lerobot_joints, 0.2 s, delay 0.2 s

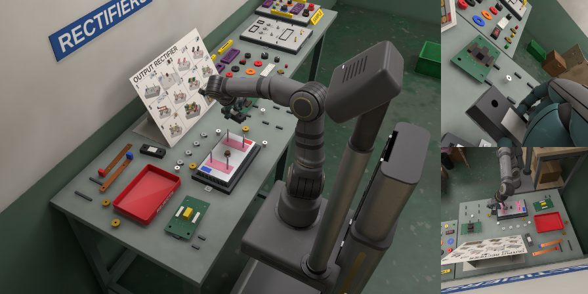R joints 74 9 67 108 -46 78 110, 396 -178 130, 1 0 -100, -22 -97 0, 18, tips 14 17 91, 14 59 92, 6 37 54. Torso joints 421. Base. Camera -82 774 1032, 35 -62 -71, -87 -49 0
{"j1.pos": 74.0, "j2.pos": 9.0, "j3.pos": 66.7, "j4.pos": 107.7, "j5.pos": -46.5, "j6.pos": 77.8, "j7.pos": 110.0, "grip.pos": 22, "thumb_x.pos": 14.1, "thumb_y.pos": 17.3, "thumb_z.pos": 91.0, "index_x.pos": 13.9, "index_y.pos": 59.0, "index_z.pos": 91.8, "middle_x.pos": 5.7, "middle_y.pos": 37.0, "middle_z.pos": 53.7, "t1.pos": 420.8, "forward.pos": 0.0, "left.pos": 0.0, "turn_left.pos": 0.0}

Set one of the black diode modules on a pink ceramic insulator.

{"j1.pos": 70.7, "j2.pos": -20.5, "j3.pos": 55.5, "j4.pos": 123.3, "j5.pos": -21.7, "j6.pos": 59.7, "j7.pos": 84.0, "grip.pos": 4, "thumb_x.pos": 13.8, "thumb_y.pos": 24.3, "thumb_z.pos": 88.5, "index_x.pos": 15.2, "index_y.pos": 49.6, "index_z.pos": 88.4, "middle_x.pos": 5.6, "middle_y.pos": 36.9, "middle_z.pos": 54.1, "t1.pos": 421.1, "forward.pos": 0.0, "left.pos": 0.1, "turn_left.pos": 0.0}
